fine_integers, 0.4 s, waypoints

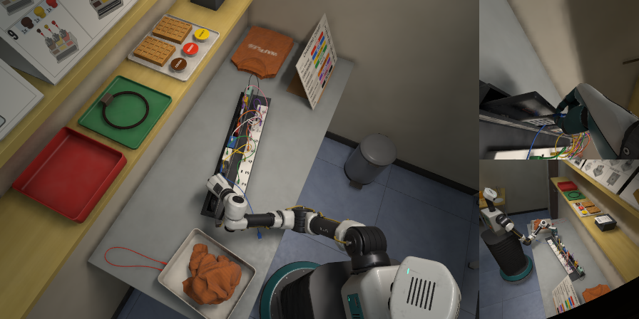R 463 -530 138, -15 -57 -81, 79 -56 25, 0, tips 11 40 123, 16 55 125, 6 45 63, -10 43 56, -22 42 51. Base. Camera 440 -23 1352, -6 -45 -89, -100 9 2
46299,-53041,13751,23540,11102,-5519,0,1054,4009,12303,1615,5536,12521,648,4494,6288,-997,4314,5581,-2187,4161,5074,0,0,0

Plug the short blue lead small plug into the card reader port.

46192,-53224,13720,23609,11292,-5592,0,1638,5305,11891,1916,3991,11918,645,4498,6284,-1009,4335,5565,-2150,4161,5069,-34,-2,-2
